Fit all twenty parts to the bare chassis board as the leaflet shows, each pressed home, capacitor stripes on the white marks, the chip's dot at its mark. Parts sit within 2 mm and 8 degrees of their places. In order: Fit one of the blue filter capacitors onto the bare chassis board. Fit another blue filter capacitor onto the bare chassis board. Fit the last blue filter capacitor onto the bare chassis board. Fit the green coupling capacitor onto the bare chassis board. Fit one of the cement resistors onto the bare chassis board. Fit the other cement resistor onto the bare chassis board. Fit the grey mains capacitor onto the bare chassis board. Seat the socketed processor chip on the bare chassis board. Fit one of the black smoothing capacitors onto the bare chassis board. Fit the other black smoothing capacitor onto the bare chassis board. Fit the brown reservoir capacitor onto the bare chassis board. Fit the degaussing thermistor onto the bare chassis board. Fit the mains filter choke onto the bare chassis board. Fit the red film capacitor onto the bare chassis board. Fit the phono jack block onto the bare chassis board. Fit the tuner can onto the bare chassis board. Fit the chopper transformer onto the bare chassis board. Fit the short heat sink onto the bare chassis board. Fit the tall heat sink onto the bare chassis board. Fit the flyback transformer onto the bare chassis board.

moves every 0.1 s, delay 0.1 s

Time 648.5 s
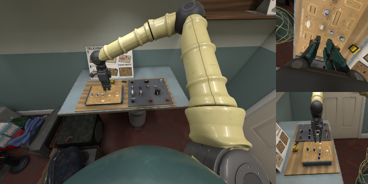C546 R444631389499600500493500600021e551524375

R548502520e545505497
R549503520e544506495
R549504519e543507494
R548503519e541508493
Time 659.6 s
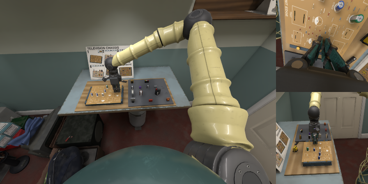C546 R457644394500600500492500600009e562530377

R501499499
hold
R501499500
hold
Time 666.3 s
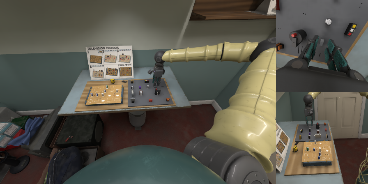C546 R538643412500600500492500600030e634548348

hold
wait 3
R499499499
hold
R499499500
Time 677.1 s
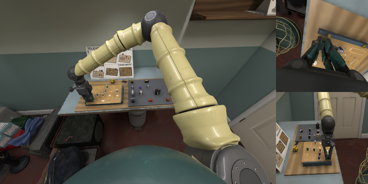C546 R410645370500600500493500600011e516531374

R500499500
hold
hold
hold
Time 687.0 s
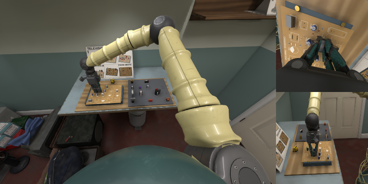C546 R418644394499600500493500600014e526535378

R501500499
R501501499
R501502500e501505502
R500505500
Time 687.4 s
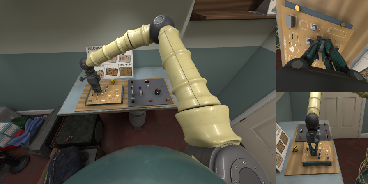C546 R418644394500600500493500600014e526535378

R500507500
R500508499
hold
R500509500
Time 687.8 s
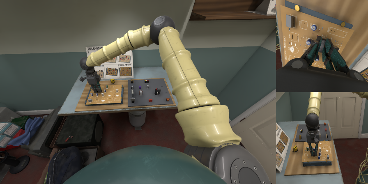C546 R418644394499600500493500600014e526536379

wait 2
R500505500
R501502500
R501501499
hold
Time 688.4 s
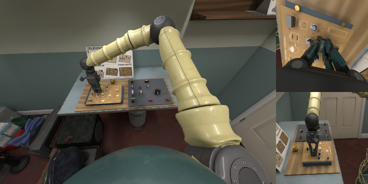C546 R418644394499600500493500600014e527536378

R501501499
R501502500
hold
R500502501
R499502501
R499502500
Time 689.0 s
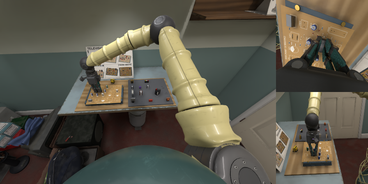C546 R418644394500600500493500600014e527536378

hold
R499501499
hold
R500502498
R501502499
hold
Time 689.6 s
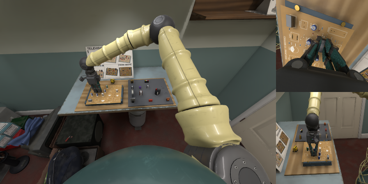C546 R418644394500600500493500600014e526535378

R501505499
R500507500
R500507500
hold
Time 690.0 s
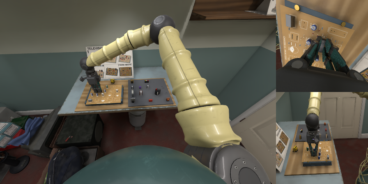C546 R418644394500600500493500600014e526535378

R500506500
hold
R500505500
R500503500
R500499499500500500510
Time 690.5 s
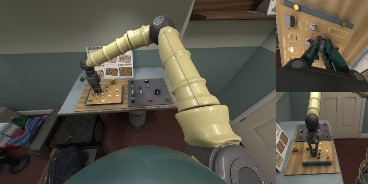C546 R418645394500600500493500600014e526536378

R500498499500500500507
hold
R500499500
R500499500
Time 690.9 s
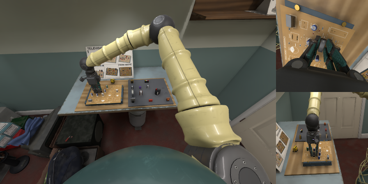C546 R418644394500600500493500600021e526535378

R500495500e503501501
R500490500
R503492500
R504495500
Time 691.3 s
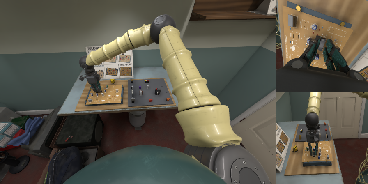C546 R418642394500600500493500600021e527535378

R503498500
hold
hold
R500500500500500500479
hold
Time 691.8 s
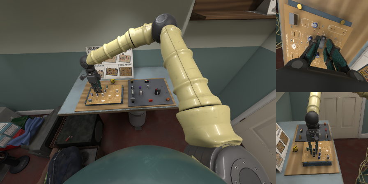C546 R419641394500600500493500600021e528534378

hold
hold
R500504499
R500511500
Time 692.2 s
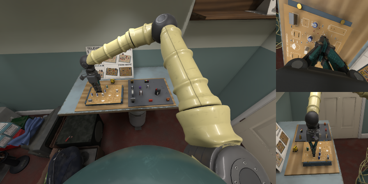C546 R419641394500600500493500600000e528534378

R500514500
R500513500
R499508499
R499509499
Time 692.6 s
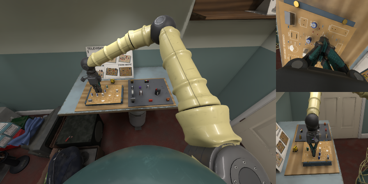C546 R419645394500600500493500600000e527536378

R500507499
R500504499e502505502
R500502499
hold
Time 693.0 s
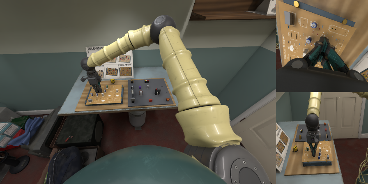C546 R419645394500600500493500600000e527536378

hold
R499490499
R503477500
R520470504e525485498
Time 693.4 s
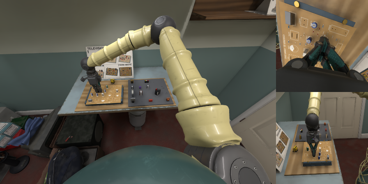C546 R419643394500600500493500600000e528535378

R539473508e542486499
R551484511e550490500
R554495512499499500535e551494499
R553501511e549500499
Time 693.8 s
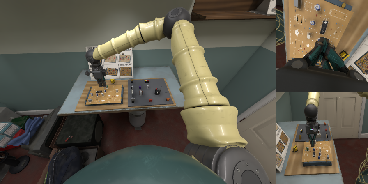C546 R433633397499600500493500600000e543529377

R553502512500500499500e549502497
R554503512e549501495
R554503511e549503494
R553503511e548504492
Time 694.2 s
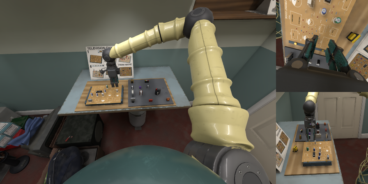C546 R457634402500600500492500600035e565529376

R553504511e547507491
R549504510
R542505509
R526509506
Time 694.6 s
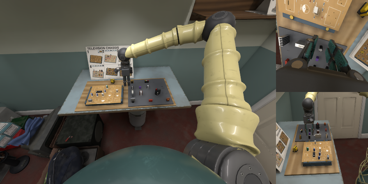C546 R480635406500600500492500600035e586532372

R512511503
R503508501
hold
hold
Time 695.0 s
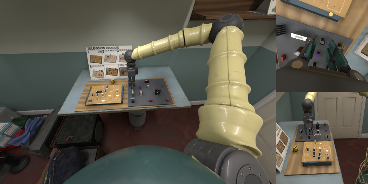C546 R487639408500600500492500600035e591533370

hold
hold
hold
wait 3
R500507500500500500496e501506502
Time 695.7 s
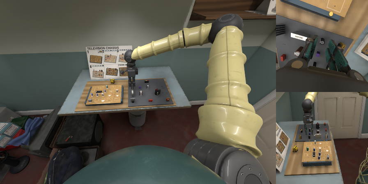C546 R487639408500600500492500600035e591533370

R500515500e499509504
R500520501e498508504
R499518501e497508504
R499514500
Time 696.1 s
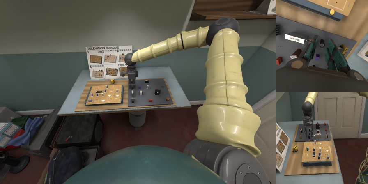C546 R487647408500600500492500600031e590537372

R500509499
R500504499
hold
hold
